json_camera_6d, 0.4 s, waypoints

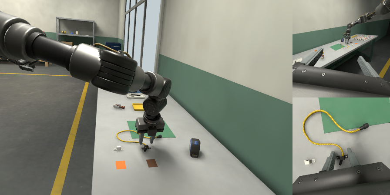R 0 189 886, -16 80 58, 96 -1 28, 38. L -611 -187 1165, 90 26 -36, -45 54 -71, 110. Camera 468, 9 -95 -29
{"right": {"position": [0.000, 0.189, 0.886], "rotation": [-0.233, -0.601, 0.765, 0.959, -0.012, 0.283], "gripper": 0.038}, "left": {"position": [-0.611, -0.187, 1.165], "rotation": [-0.006, -0.799, -0.602, -0.446, 0.541, -0.713], "gripper": 0.110}}

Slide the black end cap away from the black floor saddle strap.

{"right": {"position": [-0.003, 0.180, 0.867], "rotation": [0.018, -0.646, 0.764, 0.998, 0.059, 0.027], "gripper": 0.038}, "left": {"position": [-0.611, -0.188, 1.165], "rotation": [-0.006, -0.798, -0.602, -0.446, 0.541, -0.713], "gripper": 0.110}}
